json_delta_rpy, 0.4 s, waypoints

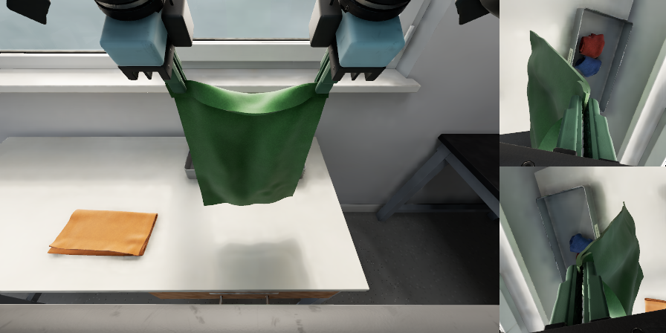R 456 -109 1240, 46 0 -89, -89 0 -46, 4. L 459 113 1239, 46 0 -89, 89 0 46, 4. Base. Head 0 48. Camera 160 3 1379, 67 0 -75, 0 -100 0

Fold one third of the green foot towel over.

{"right": {"position": {"x": -4.4, "y": -3.0, "z": 1.2}, "rotation": {"roll": 0.2, "pitch": -0.6, "yaw": 0.2}, "grip": 0.01}, "left": {"position": {"x": -4.6, "y": -2.7, "z": 2.6}, "rotation": {"roll": 0.2, "pitch": -0.4, "yaw": 0.1}, "grip": 0.00}, "base": {"forward": -2.1, "left": -1.7, "turn_left": -0.1}, "head": {"pan": -0.1, "tilt": -0.1}}
